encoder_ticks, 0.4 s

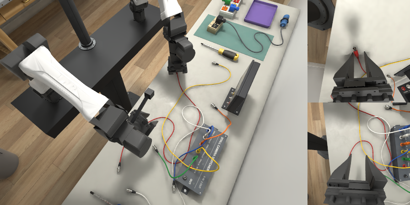R joints 2 31 91 52 61 101, 481 -163 909, 8 49 -87, 99 -13 2, 40. L joints 28 29 106 33 91 -28, 406 146 815, 20 -8 -98, 81 58 12, 30. Camera 653 -348 1511, -30 36 -88, 81 58 -4
2073,2399,3081,2639,2740,3196,40,2361,2375,3256,2418,3084,1733,30

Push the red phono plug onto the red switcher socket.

2168,2494,2932,2689,2729,3174,40,2358,2338,3240,2478,3076,1741,30
